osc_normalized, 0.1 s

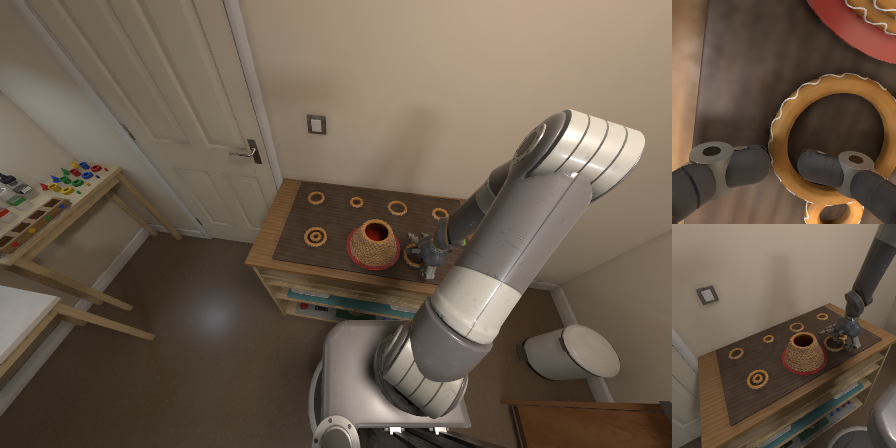R 447 -194 43, 13 0 -99, 99 1 13, 18, tips 0 -21 158, 30 125 157, 0 19 160, -30 124 157. Base. Camera 14 157 872, 61 0 -79, 0 -100 0

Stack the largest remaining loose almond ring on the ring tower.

[-0.002, -0.001, -0.039, 0.000, 0.000, 0.000, 0.76, 0.000, 0.000, 0.000, 0.000, 0.000, 0.000, 0.000, 0.000, 0.000, 0.000, 0.000, 0.000, 0.000, 0.000, 0.000]
